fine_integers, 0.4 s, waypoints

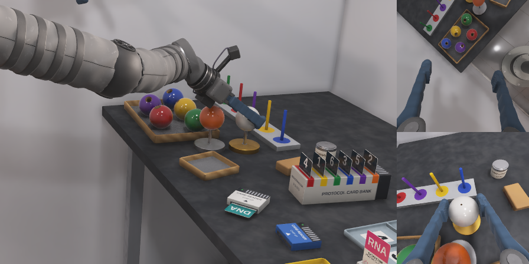R 662 303 85, 75 30 -59, 37 -93 0, 56. L 287 455 343, 43 3 -90, -58 -76 -30, 124. Camera 374 -1181 609, 10 93 -36, 99 -8 8
66151,30296,8549,-26119,-4948,-13292,5571,28732,45542,34280,-27179,9984,-6019,12400

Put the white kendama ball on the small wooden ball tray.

66164,30299,8573,-26042,-5178,-13291,4554,28731,45542,34277,-27178,9986,-6019,12400
